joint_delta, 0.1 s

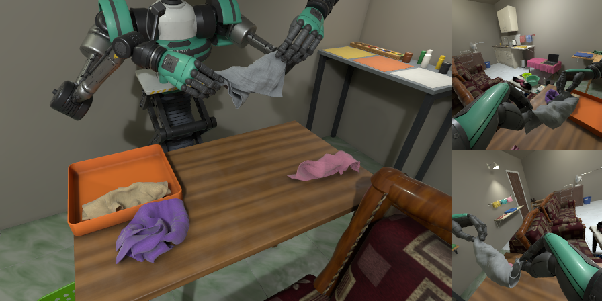R joints 50 39 -23 116 65 -59 60, 552 -55 303, 6 83 -55, 99 2 14, 0, tips 13 39 125, 22 51 126, 3 50 126, -12 47 122, -27 49 109. L joints 70 27 -14 89 78 -91 14, 575 116 354, -14 -56 -81, -84 50 -20, 0, tips 15 -42 123, 21 -56 126, 4 -57 124, -13 -51 122, -28 -53 109. Torso joints 199. Base. Camera 1140 -333 541, -73 38 -56, 46 89 1

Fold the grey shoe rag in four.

R607494459493458405521500t503517494i499490496m501495498r500500500l500501500 L434513529541500531532500t501492497i499507498m500502499r500500500l500500500 B500500500
